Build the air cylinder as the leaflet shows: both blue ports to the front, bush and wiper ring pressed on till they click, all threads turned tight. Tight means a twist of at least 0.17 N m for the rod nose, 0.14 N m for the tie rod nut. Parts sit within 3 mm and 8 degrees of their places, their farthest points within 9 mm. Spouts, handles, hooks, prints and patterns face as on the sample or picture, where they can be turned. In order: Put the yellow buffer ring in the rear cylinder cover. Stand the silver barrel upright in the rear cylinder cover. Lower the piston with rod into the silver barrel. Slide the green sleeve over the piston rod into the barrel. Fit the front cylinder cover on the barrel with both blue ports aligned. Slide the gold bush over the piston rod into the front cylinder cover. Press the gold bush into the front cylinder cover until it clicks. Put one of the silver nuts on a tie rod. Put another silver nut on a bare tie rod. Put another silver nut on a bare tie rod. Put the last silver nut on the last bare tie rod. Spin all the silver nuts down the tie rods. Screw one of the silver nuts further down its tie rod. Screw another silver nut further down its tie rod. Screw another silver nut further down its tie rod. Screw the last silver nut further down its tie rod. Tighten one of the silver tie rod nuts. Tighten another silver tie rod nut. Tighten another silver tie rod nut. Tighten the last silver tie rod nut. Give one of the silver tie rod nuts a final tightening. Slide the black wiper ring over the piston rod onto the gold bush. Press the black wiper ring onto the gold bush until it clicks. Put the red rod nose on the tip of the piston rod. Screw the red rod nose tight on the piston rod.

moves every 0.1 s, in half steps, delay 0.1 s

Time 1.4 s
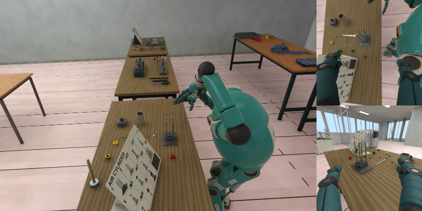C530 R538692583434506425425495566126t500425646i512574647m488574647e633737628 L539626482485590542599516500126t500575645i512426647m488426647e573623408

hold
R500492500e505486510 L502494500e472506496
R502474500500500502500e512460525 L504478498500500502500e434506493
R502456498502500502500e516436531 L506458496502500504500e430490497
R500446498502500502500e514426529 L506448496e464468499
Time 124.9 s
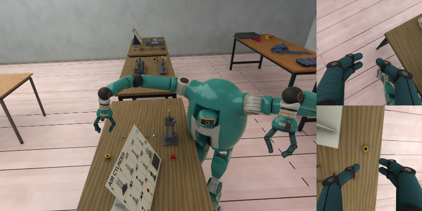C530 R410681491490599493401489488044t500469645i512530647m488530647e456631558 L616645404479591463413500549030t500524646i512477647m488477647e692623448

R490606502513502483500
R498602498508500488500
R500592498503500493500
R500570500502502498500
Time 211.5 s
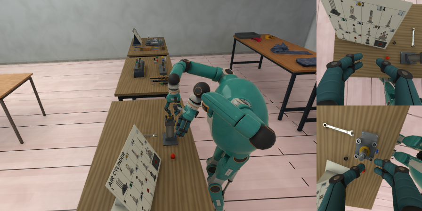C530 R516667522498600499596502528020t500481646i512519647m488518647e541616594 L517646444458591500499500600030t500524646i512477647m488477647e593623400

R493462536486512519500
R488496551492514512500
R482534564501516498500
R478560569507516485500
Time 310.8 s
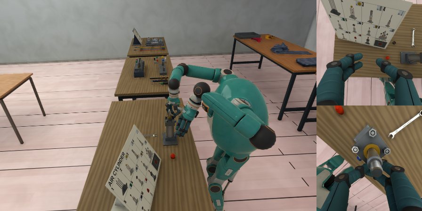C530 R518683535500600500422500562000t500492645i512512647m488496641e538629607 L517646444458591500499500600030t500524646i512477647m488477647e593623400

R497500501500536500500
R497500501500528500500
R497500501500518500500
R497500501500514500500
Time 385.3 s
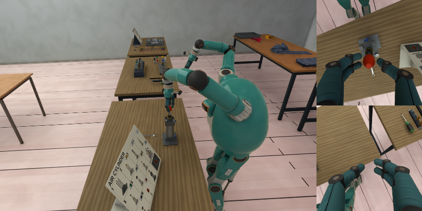C530 R551645652460591515533499594021t500481645i512519646m488518647e642614666 L510664529504600502466503406034t500526646i512475646m488475647e540589463

Lt500494500i500505500m500505500
L501502498
Lt500494500m500505500
Lt500494500i500505500m500506500
Lt500494500i500505500m500505500
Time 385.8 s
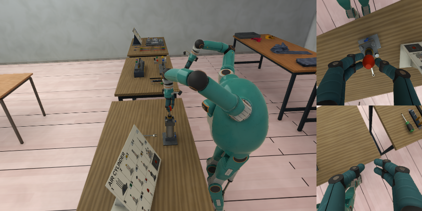C530 R551645652460591515533499594021t500481645i512519646m488518647e642614666 L511664529504600502466503406023t500520646i512480646m488480647e540589462

L499500502500506500500t500499499i500505500m500501499
L499500502500546500500t500500499i500502500m500500499
L499500502502588501500t500489496i500505498m500508497
L500500500504606499500t500481493i500510496m500514496
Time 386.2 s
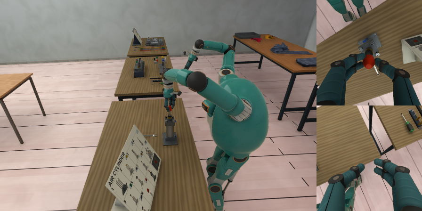C530 R551645652460591515533499594021t500481645i512519646m488518647e642614666 L510664529504600501445503417021t500520646i512483647m488481647e539590462

L500500500504612499500t500478491i500512495m500516495
L502500501504612501500t500483493i500509496m500514495e488520492
L502500501504610501500t500482493i500511496m500516495
L502500501504612499500t500480491i500512495m500517494
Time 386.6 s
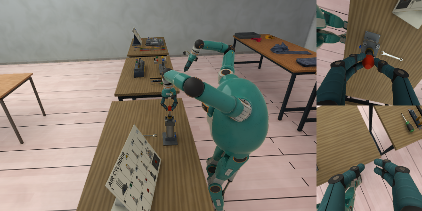C530 R551645652460591515533499594021t500481645i512519646m488518647e642614666 L510664529504600502401504485017t500517646i512484646m488481647e535596460

L502500501504610499500t500478490i500514495m500519493
L502500501504612499500
L504500499504610501500e491518495
L504500499504610501500i500513495
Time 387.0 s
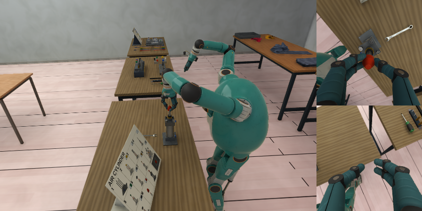C530 R551645652460591515533499594021t500481645i512519646m488518647e642614666 L510664529504600502423502563017t500517646i512485646m488482647e532602458

L503500499504612501500
L503500499503612499500
L503500499502612501500
L503498499504612501500e492518498
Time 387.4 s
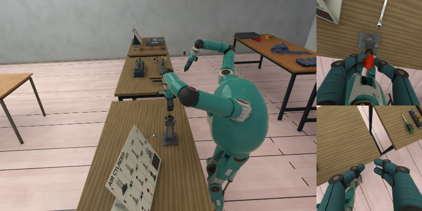C530 R551645652460591515533499594021t500481645i512519646m488518647e642614666 L510664529504600502495499600017t500517646i512485646m488482647e530606457

L501498496504612499500
L501498496504612499500
L501498498504612501500
L501498498504610501500e494516498
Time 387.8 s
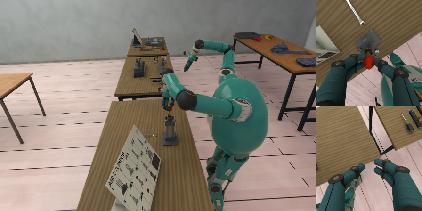C530 R551645652460591515533499594021t500481645i512519646m488518647e642614666 L510664529504600502571496570017t500518646i512485646m488482647e527611457

L501498498504610499500
L499498497504612499500
L499498497504612501500
L499498497504610501500e494514500
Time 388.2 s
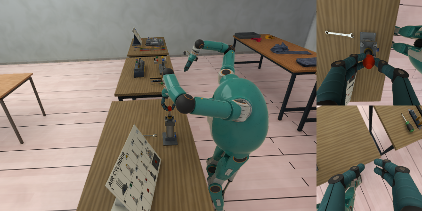C530 R551645652460591515533499594021t500481645i512519646m488518647e642614666 L511664529504600502600496494017t500518646i512485646m488483647e526616457

L498498499504604501500
L498498499502564501500
L498498499500524500500
hold
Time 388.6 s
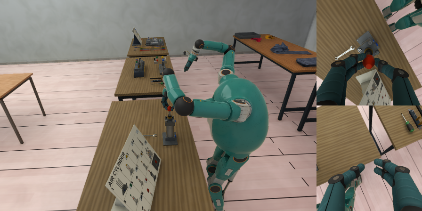C530 R551645652460591515533499594021t500481645i512519646m488518647e642614666 L511664529504600502579498439017t500518646i512485646m488483647e524619457

hold
L498496499t500482492i500509496m500513495
Lt500494498i500503499m500505499
Lt500501500i500499500m500499500
L498496499500490500500t500502500i500498500m500498500
L498496499498452499500t500503500i500497500m500497500
L498498499496412499500t500503500i500496500m500496500
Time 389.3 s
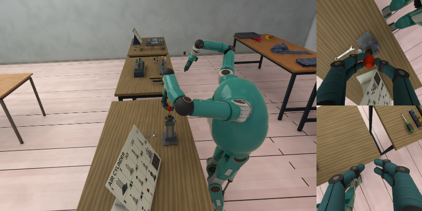C530 R551645652460591515533499594021t500481645i512519646m488518647e642614666 L511664529504600502580498440021t500520646i512484646m488481647e524619457

L500500500496392499500t500506499i500492500m500495500e509478499
L500502500496388499500i500492500
L502500501496390499500t500503499i500495500
L500502500496390499500e509478499
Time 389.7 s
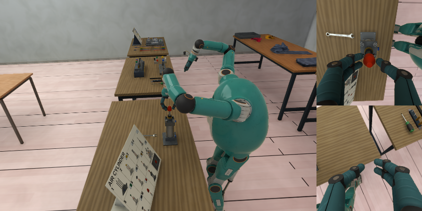C530 R551645652460591515533499594021t500481645i512519646m488518647e642614666 L510663529504600502599496510032t500525646i512477646m488476647e526615457

L500500500496390501500t500499500
L502500501496390499500i500501500
L500500500498390499500
L498498499496390501500e511474499
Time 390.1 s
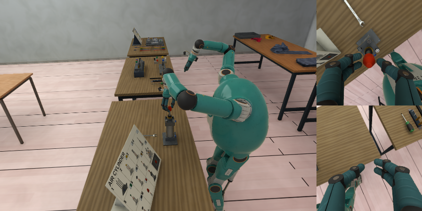C530 R551645652460591515533499594021t500481645i512519646m488518647e642614666 L511664529505600502550496586033t500526645i512475646m488475647e528610457

L501500498496390499500
L500500500496388499500
L500498500496390499500e513474504
L500500500496388501500
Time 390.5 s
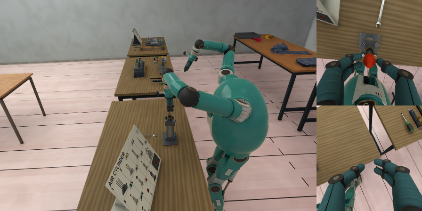C530 R551645652460591515533499594021t500481645i512519646m488518647e642614666 L510664529504600502480499598033t500525645i512476646m488475647e530606457

L502500501496388501500
L500502500496390499500
L498500499496390499500e515472507
L500500500496390499500
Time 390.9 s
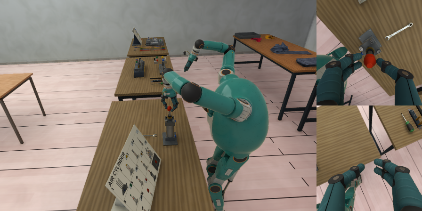C530 R551645652460591515533499594021t500481645i512519646m488518647e642614666 L511664529504600502414503551033t500525645i512476646m488475647e532601458

L502498501496390499500
L501500498496388499500
L500500500496388501500
L500500500494388500500e517472514
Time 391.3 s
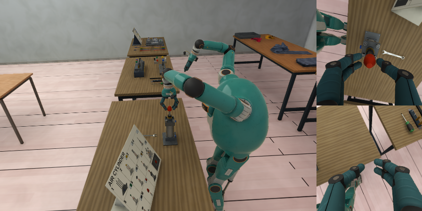C530 R551645652460591515533499594021t500481645i512519646m488518647e642614666 L510664529504600502408505460033t500525645i512476646m488475647e536594460

L500498500496388499500
L500498500496398499500
L501500498498436499500
L500500500500478500500
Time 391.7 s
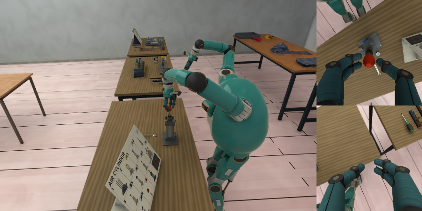C530 R551645652460591515533499594021t500481645i512519646m488518647e642614666 L511664529504600502457503410033t500525645i512476646m488475647e539590462

hold
hold
L500502500t500496500i500503500m500505500
Lt500495500i500504500m500506500
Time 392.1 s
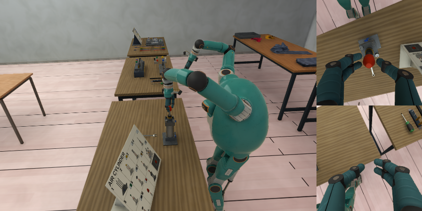C530 R551645652460591515533499594021t500481645i512519646m488518647e642614666 L511664529504600502466503406033t500525645i512476646m488475647e539589462

Lt500495500i500504500
Lt500495500i500504501m500506500
Lt500499500i500504501m500506500
L500502500500508500500i500505500m500506500
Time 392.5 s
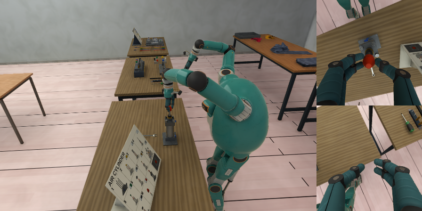C530 R551645652460591515533499594021t500481645i512519646m488518647e642614666 L510664529504600502466503406022t500520646i512480647m488482647e539590462

L500502500502546501500t500501500i500506500m500501500
L500500500502588501500i500506500m500500499e488518492
L501500498504608501500t500495498i500503499m500505498
L500500500504610501500t500487495i500508496m500512496
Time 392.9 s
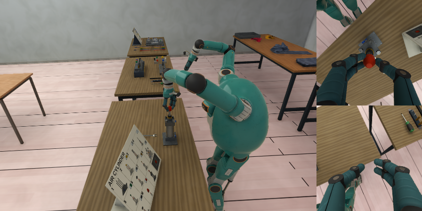C530 R551645652460591515533499594021t500481645i512519646m488518647e642614666 L510664529504600502429504430021t500521646i512484648m488483647e538592461

L500500500504610499500t500483494i500510495m500515495
L500500500504612499500e488522492
L500498500504612501500
L500498500504610501500
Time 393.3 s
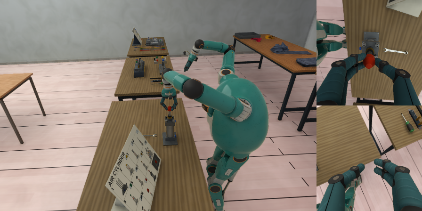C530 R551645652460591515533499594021t500481645i512519646m488518647e642614666 L510664529504600502400504506017t500519645i512485646m488485647e534597459

L500498500504610501500
L500498500504610501500
L500498500504610499500e491518495
L500498500504612499500
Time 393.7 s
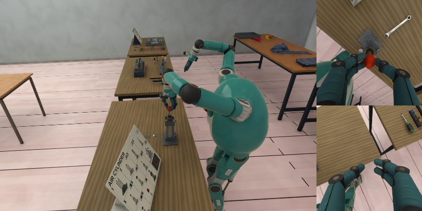C530 R551645652460591515533499594021t500481645i512519646m488518647e642614666 L510664529504600502437501578017t500519645i512485646m488485647e531603457

L500498500504612501500
L500498500504612501500
L500498500504612501500
L500498500504612499500e492516498
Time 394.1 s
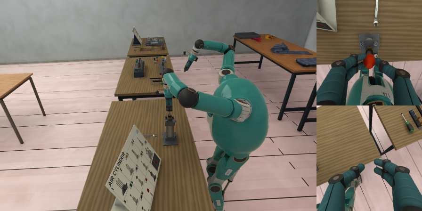C530 R551645652460591515533499594021t500481645i512519646m488518647e642614666 L510664529504600501516498599017t500519645i512486646m488485647e529608457

L502498501504610499500
L502498501504610501500
L500498500504612501500
L500498500504612499500e494518500
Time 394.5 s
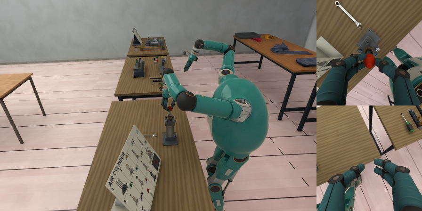C530 R551645652460591515533499594021t500481645i512519646m488518647e642614666 L510664529504600501589496545017t500520646i512486646m488485647e526614457

L500498500504610499500
L500498500504610499500
L502498501504612499500
L502498501504604501500e496514501
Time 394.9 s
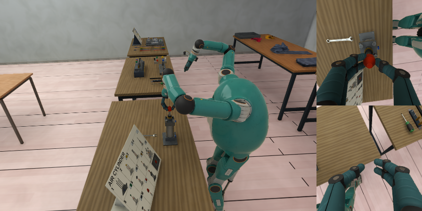C530 R551645652460591515533499594021t500481645i512519646m488518647e642614666 L510664529504600502596496474017t500520646i512486646m488485647e525617457

L500498500502564501500
hold
L500496500501504498500
hold
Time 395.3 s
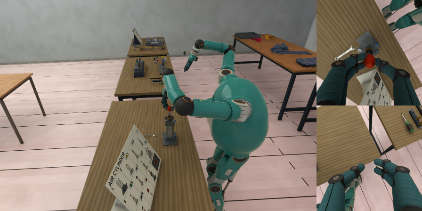C530 R551645652460591515533499594021t500481645i512519646m488518647e642614666 L510664529504600502579498439017t500520646i512486646m488485647e525619457

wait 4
L502494501
hold
hold
L500492500t500487495i500507497m500510496
Lt500496498i500502499m500504499
